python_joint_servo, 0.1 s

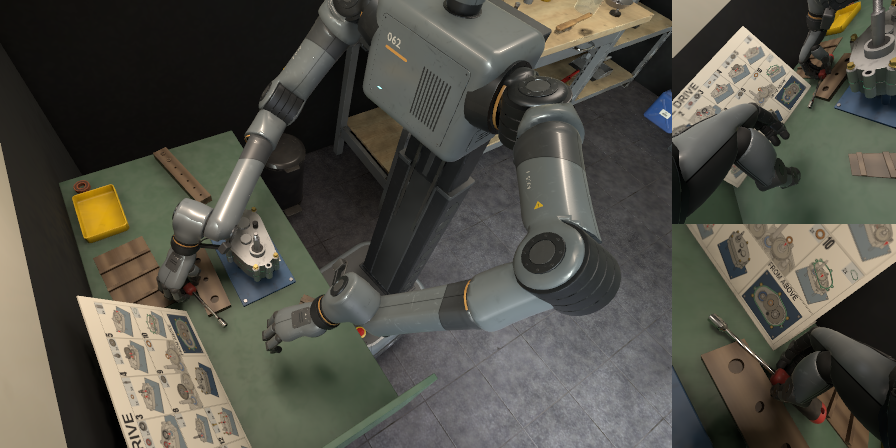R joints 30 17 -42 61 23 -47 22, 632 -123 850, -12 -4 -99, 95 29 -12, 22, tips 17 27 125, 25 66 125, 6 64 125, -14 65 121. L joints 81 62 -130 105 -12 -20 118, 515 154 955, 0 0 -100, -87 50 0, 46, tips 17 -16 124, 26 -78 124, 6 -78 124, -15 -78 121. Torso joints 844. Base. Camera 698 393 1807, -42 -39 -82, -77 62 10
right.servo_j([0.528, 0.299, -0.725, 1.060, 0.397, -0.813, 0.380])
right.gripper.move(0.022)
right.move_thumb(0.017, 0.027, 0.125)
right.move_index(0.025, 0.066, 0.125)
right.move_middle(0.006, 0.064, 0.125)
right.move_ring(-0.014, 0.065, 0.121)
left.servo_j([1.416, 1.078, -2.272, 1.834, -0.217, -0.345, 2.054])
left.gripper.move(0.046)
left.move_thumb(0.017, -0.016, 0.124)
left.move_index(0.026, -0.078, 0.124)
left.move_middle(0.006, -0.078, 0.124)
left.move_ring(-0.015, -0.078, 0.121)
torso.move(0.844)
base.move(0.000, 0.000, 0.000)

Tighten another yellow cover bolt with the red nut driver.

right.servo_j([0.527, 0.298, -0.726, 1.052, 0.396, -0.805, 0.379])
right.gripper.move(0.004)
right.move_thumb(0.021, 0.060, 0.110)
right.move_index(0.023, 0.046, 0.118)
right.move_middle(0.006, 0.055, 0.120)
right.move_ring(-0.014, 0.061, 0.120)
left.servo_j([1.417, 1.076, -2.273, 1.832, -0.215, -0.344, 2.054])
left.move_index(0.026, -0.078, 0.125)
left.move_ring(-0.016, -0.078, 0.121)
